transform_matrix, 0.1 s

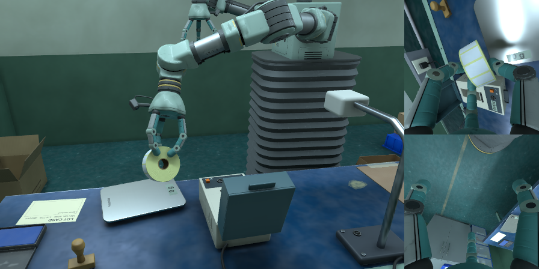R 453 9 383, 0 0 -100, 0 100 0, 142, tips 0 -82 147, 71 41 147, -71 41 147. L 584 607 175, 13 50 -86, 38 -82 -42, 36, tips 0 39 147, 17 -9 147, -17 -9 147. Camera 529 1293 497, -6 -92 -38, -100 7 -1
right matrix: -1.000 0.000 -0.003 0.453 0.000 1.000 -0.001 0.009 0.003 -0.001 -1.000 0.383; gripper: 0.142; thumb: 0.000 -0.082 0.147; index: 0.071 0.041 0.147; middle: -0.071 0.041 0.147
left matrix: 0.917 0.377 0.128 0.584 0.269 -0.823 0.500 0.607 0.294 -0.424 -0.856 0.175; gripper: 0.036; thumb: 0.000 0.039 0.147; index: 0.017 -0.009 0.147; middle: -0.017 -0.009 0.147

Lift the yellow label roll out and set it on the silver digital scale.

right matrix: -1.000 0.000 -0.002 0.452 0.000 1.000 0.000 0.009 0.002 0.000 -1.000 0.383
left matrix: 0.959 0.195 0.206 0.607 0.057 -0.844 0.533 0.593 0.278 -0.500 -0.820 0.171; gripper: 0.021; thumb: 0.000 0.026 0.144; index: 0.015 -0.004 0.145; middle: -0.014 -0.004 0.144
